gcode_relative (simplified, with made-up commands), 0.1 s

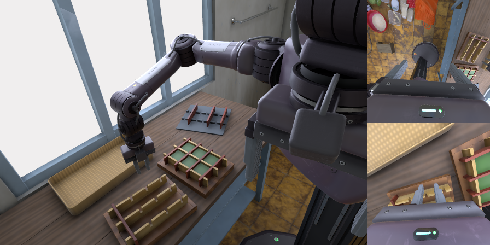R 490 -347 109, 0 0 -100, -98 -18 0, 27. L 299 153 486, 0 0 -100, 53 -84 0, 110. Base. Camera 461 280 714, -19 -80 -57, -95 29 -9

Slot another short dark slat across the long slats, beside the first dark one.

T1 G91 G1 X-17.3 Y-20.8 Z-0.4 A0.0 B-0.1 C-2.5 S26.6
